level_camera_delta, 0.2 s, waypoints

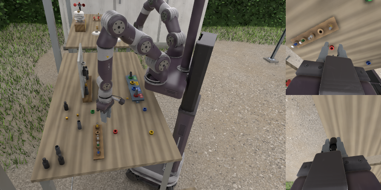R 1 686 1578, 1 100 -1, -99 1 -14, 24. L -143 724 762, 0 100 -1, 39 1 92, 32. Base. Camera 815, 5 59 81, 100 -8 0

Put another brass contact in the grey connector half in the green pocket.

R500499499500501500490 L479505400501500500500 B500500500
